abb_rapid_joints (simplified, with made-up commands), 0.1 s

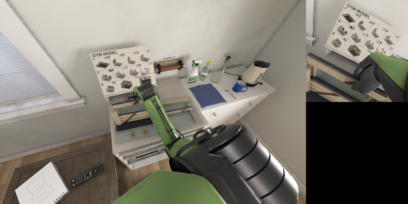R joints 14 7 120 -94 23, 527 -194 250, 9 12 -99, 94 -33 5, 9, tips 15 36 124, 23 59 125, 7 59 125, -10 43 56. Torso joints 888. Base. Head -33 52. Camera 113 -40 786, 52 -34 -79, -55 -84 0
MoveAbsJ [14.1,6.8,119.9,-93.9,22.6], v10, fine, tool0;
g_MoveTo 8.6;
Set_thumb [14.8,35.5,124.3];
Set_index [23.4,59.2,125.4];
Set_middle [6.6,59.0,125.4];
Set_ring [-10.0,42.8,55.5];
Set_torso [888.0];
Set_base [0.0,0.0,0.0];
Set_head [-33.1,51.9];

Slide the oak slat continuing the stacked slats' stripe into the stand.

MoveAbsJ [12.6,6.6,118.8,-91.2,22.9], v150, fine, tool0;
g_MoveTo 0.0;
Set_thumb [15.8,46.7,121.3];
Set_index [22.4,52.7,123.4];
Set_middle [6.3,53.2,122.6];
Set_ring [-9.9,42.0,56.0];
